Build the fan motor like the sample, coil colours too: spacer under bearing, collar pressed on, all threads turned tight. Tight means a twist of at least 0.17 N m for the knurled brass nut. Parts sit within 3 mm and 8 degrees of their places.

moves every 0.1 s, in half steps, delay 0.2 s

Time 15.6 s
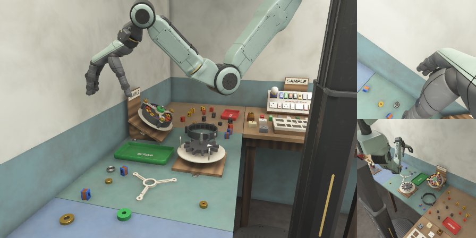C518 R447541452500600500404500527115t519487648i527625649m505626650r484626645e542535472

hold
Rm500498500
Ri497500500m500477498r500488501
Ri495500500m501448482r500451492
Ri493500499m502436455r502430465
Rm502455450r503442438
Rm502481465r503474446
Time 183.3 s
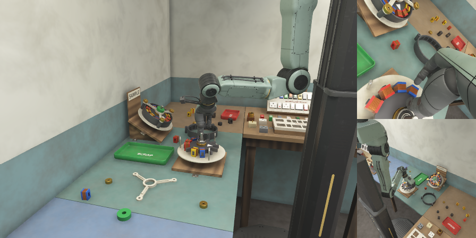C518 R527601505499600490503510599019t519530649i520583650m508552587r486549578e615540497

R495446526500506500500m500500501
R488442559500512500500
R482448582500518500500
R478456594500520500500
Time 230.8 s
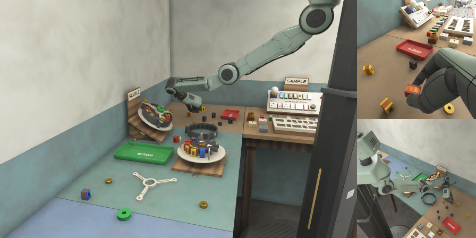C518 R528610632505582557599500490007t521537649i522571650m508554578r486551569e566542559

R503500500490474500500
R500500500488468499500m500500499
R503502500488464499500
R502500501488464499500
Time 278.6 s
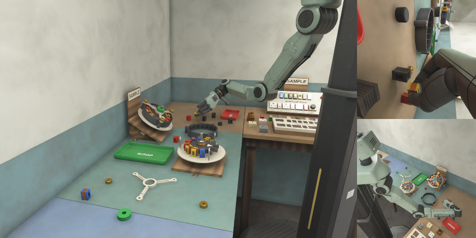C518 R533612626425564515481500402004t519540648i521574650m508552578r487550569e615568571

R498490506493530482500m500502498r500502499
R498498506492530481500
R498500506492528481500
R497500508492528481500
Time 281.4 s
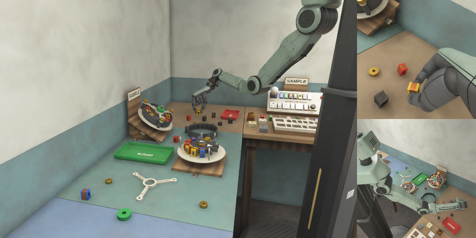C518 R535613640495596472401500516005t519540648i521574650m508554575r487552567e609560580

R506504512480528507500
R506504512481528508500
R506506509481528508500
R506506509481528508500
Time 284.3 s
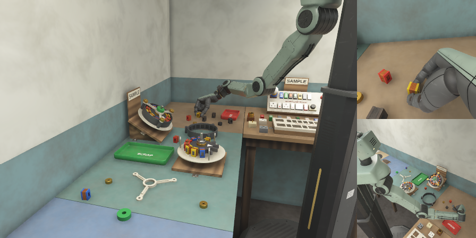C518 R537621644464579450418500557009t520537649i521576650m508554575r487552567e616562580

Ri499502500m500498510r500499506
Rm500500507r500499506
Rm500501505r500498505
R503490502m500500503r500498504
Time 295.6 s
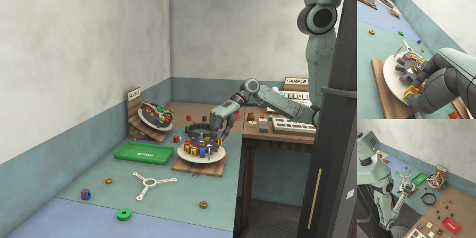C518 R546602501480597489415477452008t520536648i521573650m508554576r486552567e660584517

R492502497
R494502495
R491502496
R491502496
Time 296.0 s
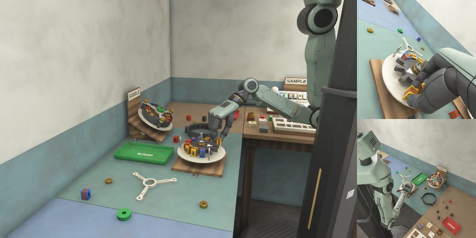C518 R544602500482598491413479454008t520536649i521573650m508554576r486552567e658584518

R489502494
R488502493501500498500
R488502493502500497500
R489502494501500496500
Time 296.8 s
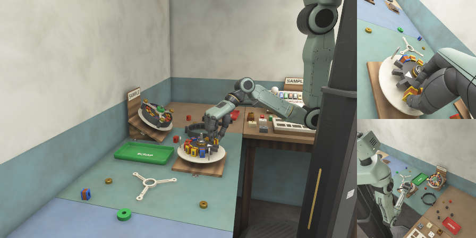C518 R540602498485599492413483454009t519534649i522570649m508554576r486552567e652585519

R489500494504500491500
R491500496504500491500
hold
hold
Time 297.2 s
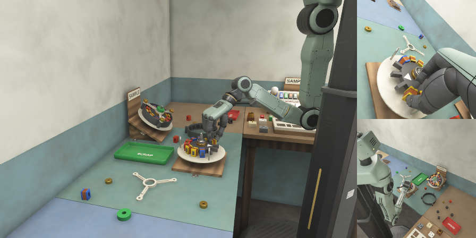C518 R539601497489599494412488454009t520535649i521571650m508554576r486552567e646586520

R498502499501500498500
hold
hold
R500500500500500500500
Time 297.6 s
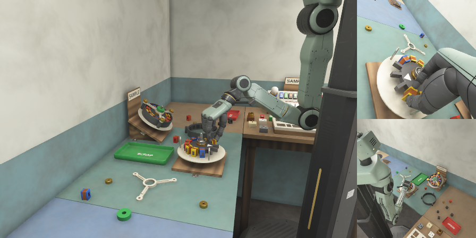C518 R539601497490599495412489454009t520534649i521571650m508554576r486552567e646586520

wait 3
R498502499t500506499i500498499
Rt500501500i500499500
Rt500499500i500501500
Ri500501500
Ri500502500
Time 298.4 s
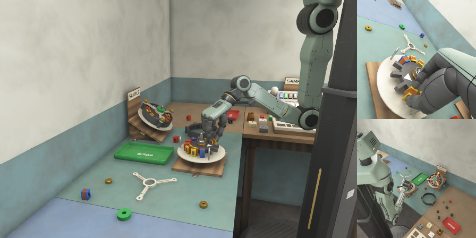C518 R539601497490599495412488454010t519534649i521571650m508554576r486552567e646586520

Rt500500499
Rt500496499i499506500
Rt500493500i498512500m500500502r500498505
Rt500495500i498513500m500499509r500499506
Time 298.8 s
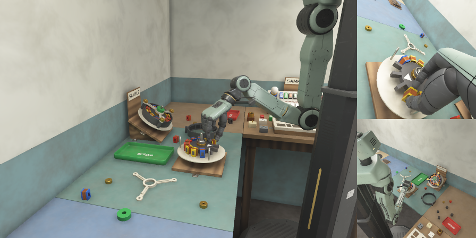C518 R538601497490599495412489454012t519532649i521572650m508554576r486552567e646586520

Rt500499500i498510500m500499506r501499506
Rt500502500i499508501m500497506r501499506
Rm500498505r500499505
R496490499i499506501r500498505
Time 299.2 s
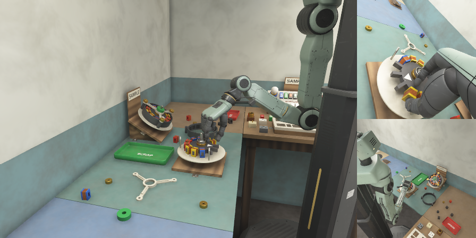C518 R539601497490599495412489454021t519527648i520582649m509552583r486551574e646586520

R496464499t500501500
R496438509500498500500m499501502
R493422532i500501500
R491426558500496500500i500496500m500501501
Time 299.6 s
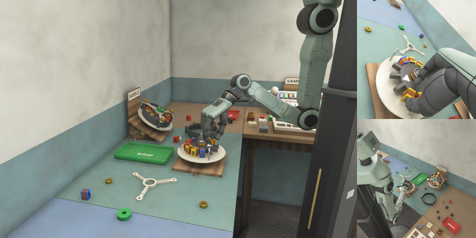C518 R538596497490599495412488454020t520529649i519587650m509550587r487548579e642586519

R488446581499496502500m500501501
R486468597499494502500i500496500
R484486606499494502500m500501501
R483496608499494502500
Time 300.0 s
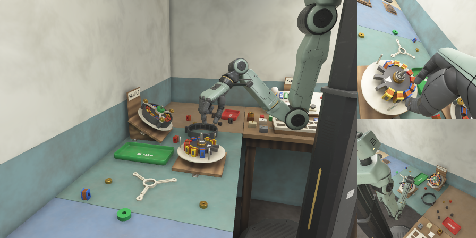C518 R536583511488599493414487451019t520529649i520584650m508552589r487548579e629585522

R483500608500494500500
R483500608502494501500
R484500609500494503500
R484500609499494502500
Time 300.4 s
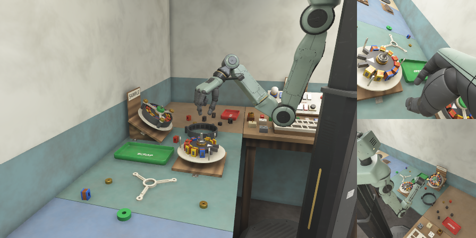C518 R533582535487599492417485447019t520529649i520583650m508552589r487548579e620583531

R483500608499494502500
R483500608500494503500
R484500606500496503500
R484500606499496502500
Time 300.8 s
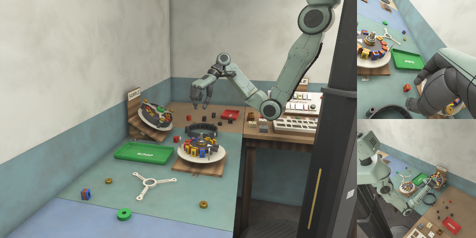C518 R529582559486598489420482443019t520529649i520583650m508552589r487548579e612579544

R484500606499494502500
R484500606502494501500
R484500606500494503500
R484500606500494503500
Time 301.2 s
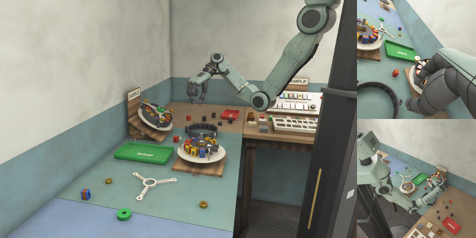C518 R526582583485598487423480440019t520529649i520583650m508552589r487548579e605571559

R485500602500496503500
R484500596500496503500
R486500587502496501500
R488498579502496501500
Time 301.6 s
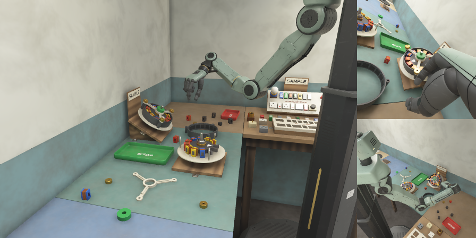C518 R522582606484597485426478436019t520529649i520583650m508552589r487548579e599559575

R488498571
R490500563502498501500
R492500547
R496500525502500501500
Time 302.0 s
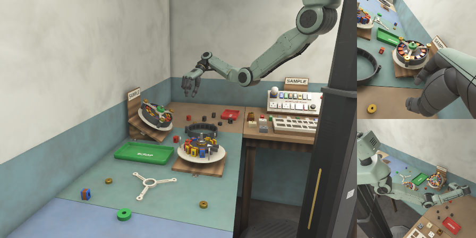C518 R520582623483597484428477434019t520529649i520583650m508552589r487548579e594545587

hold
hold
hold
R498502499
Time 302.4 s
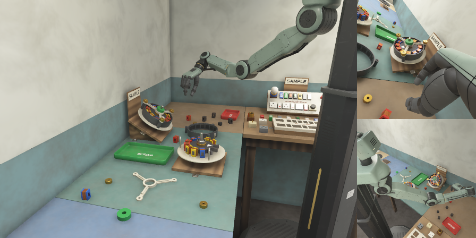C518 R519582628483597484429476434019t520529649i520583650m508552589r487548579e594542590

R500512500e499508502
R500526500e499522502
R500540500e499534502
R500544500e499536502
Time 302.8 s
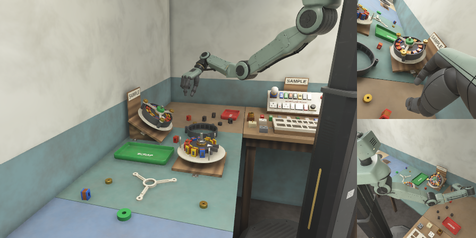C518 R519584628483597484429476434019t520529649i520583650m508552589r487548579e594544590

R500538500e499534502
R500534500e499534502
R500532500e499534502
R500532500e499534502
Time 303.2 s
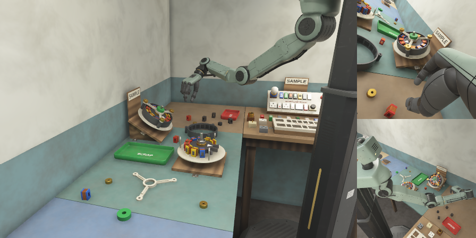C518 R519593628483597484429476434019t520529649i520583650m508552589r487548579e594552590

R500532500e499534502
R500530500e499534502
R500518500e499530502
Re499516502
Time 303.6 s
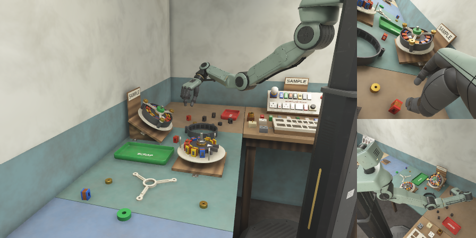C518 R519600628483597484429476434019t520529649i520583650m508552589r487548579e594560590

hold
hold
hold
hold
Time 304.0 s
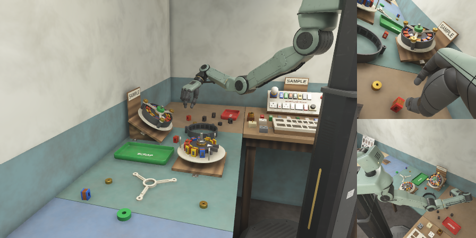C518 R519602628483597484429476434019t520529649i520583650m508552589r487548579e594562590

R503526500
R503550500500498500500
R500556500
R500548500
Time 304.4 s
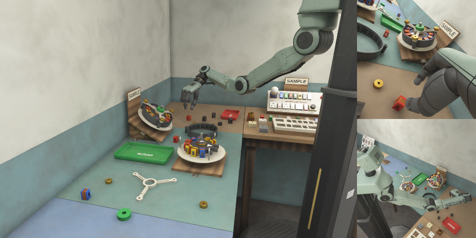C518 R519607628483597484429476433019t520529649i520583650m508552589r487548579e594562590

R500540500
R502530501
R502514501
R500504500
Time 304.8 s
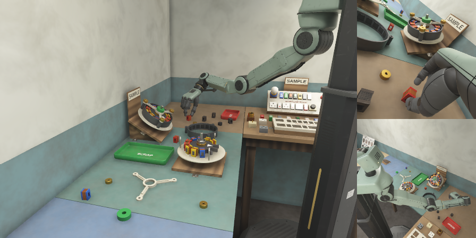C518 R519616628483597484429476433019t520529649i520583650m508552589r487548579e594562590

hold
hold
Rt500503500i501495500
R500498500t500504500i501494500
Rt500504500i501494500
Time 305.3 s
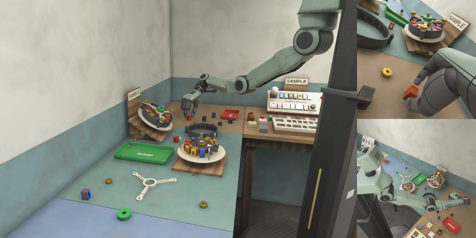C518 R519617628483597484429476433018t520530649i520582650m508552589r487548579e594562590

Rt500504500i501494500
Rt500504500i501494500
Rt500504500i501494500
Rt500501500i500498499
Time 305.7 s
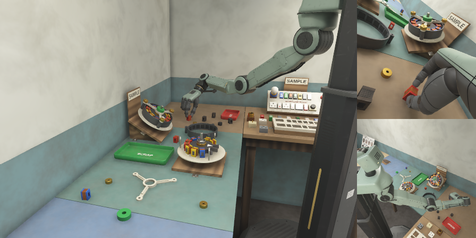C518 R519616628483597484429476433009t520535649i521575651m508552590r487548579e594562590

Rt500504499i500495498m500500498r500500499
Rt501507498i501492497m500499496r500500496
hold
R500496500t500508498m500500496r500500496
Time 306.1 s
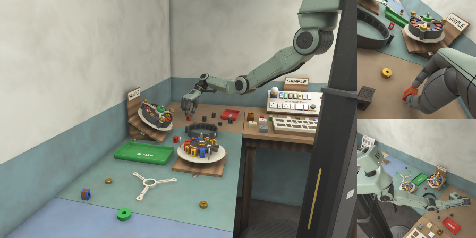C518 R519616628483597484429476433008t520535649i521573650m508552588r487548578e594562590

R500492500m500500496r500500497
Rm500500496r500500497
Rt501508498m500500496r500501497
R500498500
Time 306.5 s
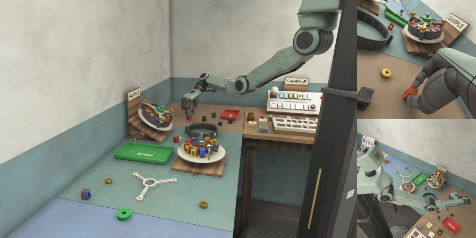C518 R519616628483597484429477433008t519536649i522573650m508552583r487548573e594562590

Rm500500496r500501497
hold
Rm500501497r500501497
R500496500
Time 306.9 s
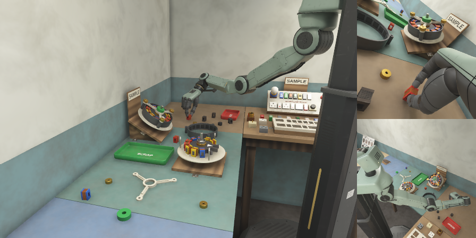C518 R519615628483597484429476433007t519536648i522573650m508552578r487549570e594562590

R500488500e500488500
R500474500m500501499r500502499e500472500
R501460498e500460500
R501452498e500456500
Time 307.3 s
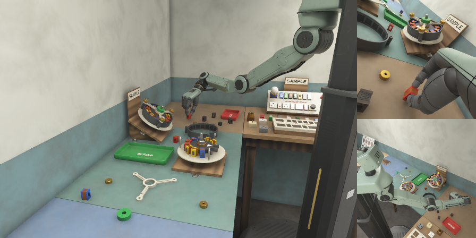C518 R519612628483597484429476433008t519536648i522573650m508553576r487551568e594559590

R500444500e500456500
R500450500e500458500
R500456500e500458500
R500460500e499458502
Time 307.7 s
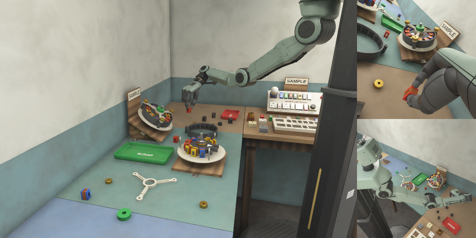C518 R519601628483597484429477433008t519536648i522573650m508554576r487552567e594549590

R500460500e499458502
R500458500e500458500
R500458500e500458500
R500460500e500458500
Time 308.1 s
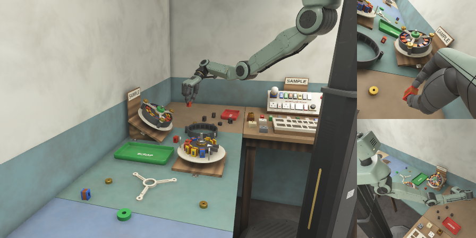C518 R519592628483597484429476433008t519536648i522573650m508554576r487552567e594540590

R500460500e500458500
R500460500e500458500
R501468498t502508498e500458500
R501482498e499470502
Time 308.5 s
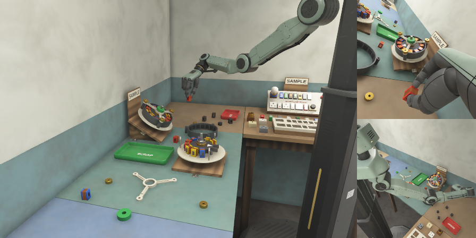C518 R519583628483597484429476433008t519536648i522573650m508554576r487552567e594531590

hold
hold
R499498502
hold
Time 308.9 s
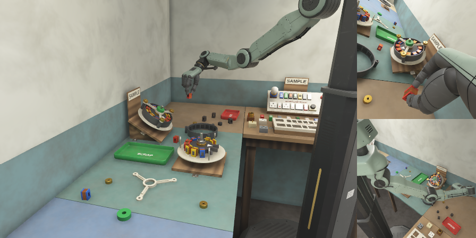C518 R519581628483597484429476433008t520536648i522573650m508554576r487552567e594527590

hold
R505498481500504500500
R509498462500506500500
R512500449498508499500
R512500441498508499500
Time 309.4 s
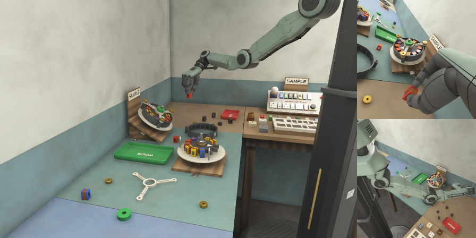C518 R519580625483597484428477435008t520536648i522573650m508554576r487552567e596534585

R514502435500510500500
R515500434500510500500
R517500425497510500500
R518500418497512500500
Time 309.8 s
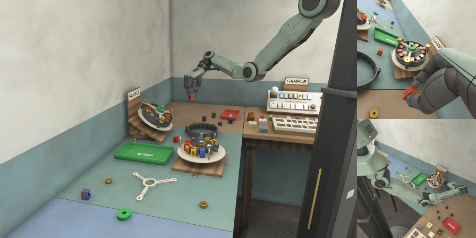C518 R522580612482597486423477440008t520536648i522573650m508554576r487552567e602548572

R519500409500514500500
R523500401500516500500
R523500397497516500500
R523498397497516500500
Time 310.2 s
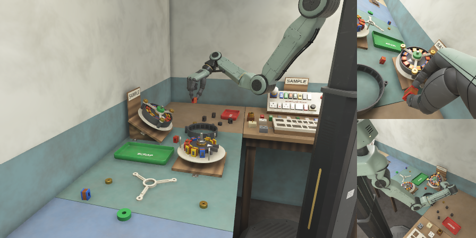C518 R526580593480597488418477448008t520536648i522573650m508554576r487552567e612561554

R523500397498514499500
R522500399500514500500
R522500399499516502500
R522500399497516500500
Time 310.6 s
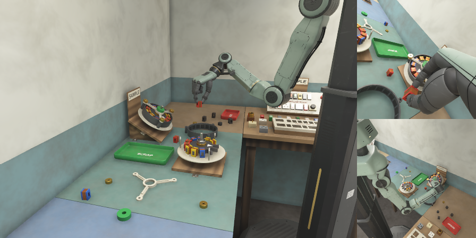C518 R531580573480597490412477458008t520536648i522573650m508554576r487552567e621567540

R523500397498516499500
R523500397500516500500
R521500400499514502500
R520500405499514502500
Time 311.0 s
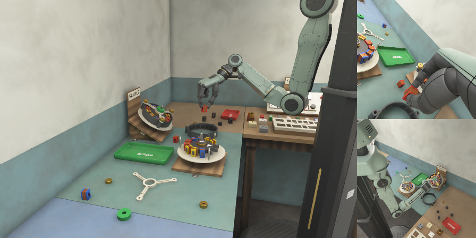C518 R536580548479597493407478471008t520536648i522573650m508554576r487552567e640571520

R520500412499514502500
R518500421499512502500
R516500427497510500500
R515500431498510499500
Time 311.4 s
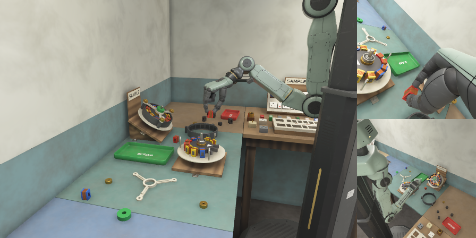C518 R541580527477597496405477481008t520536648i522573650m508554576r487552567e656569514

R514500435500510500500
R515500438499508502500
R513502440499508502500
R512506441500510500500
